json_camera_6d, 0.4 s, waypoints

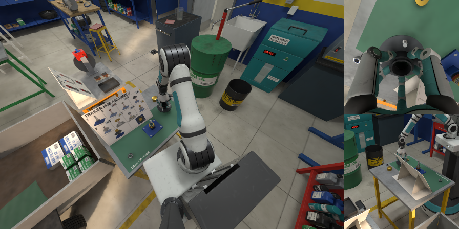R -71 -90 1024, 0 54 84, -86 43 -28, 50, tips 0 -34 146, 32 -10 146, 19 27 146, -19 27 146, -32 -10 146. Base. Camera 894, 0 -54 -84
{"arm": {"position": [-0.071, -0.090, 1.024], "rotation": [0.512, 0.723, -0.464, -0.859, 0.428, -0.280], "gripper": 0.050, "thumb": [0.000, -0.034, 0.146], "index": [0.032, -0.010, 0.146], "middle": [0.019, 0.027, 0.146], "ring": [-0.019, 0.027, 0.146], "little": [-0.032, -0.010, 0.146]}, "base": [0.000, 0.000, 0.000]}

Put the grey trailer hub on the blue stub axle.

{"arm": {"position": [-0.123, -0.062, 0.873], "rotation": [0.618, 0.662, -0.425, -0.786, 0.514, -0.343], "gripper": 0.036, "thumb": [0.000, -0.008, 0.133], "index": [-0.003, 0.001, 0.125], "middle": [-0.002, -0.002, 0.125], "ring": [0.001, -0.002, 0.126], "little": [0.002, 0.000, 0.126]}, "base": [0.000, 0.000, 0.000]}
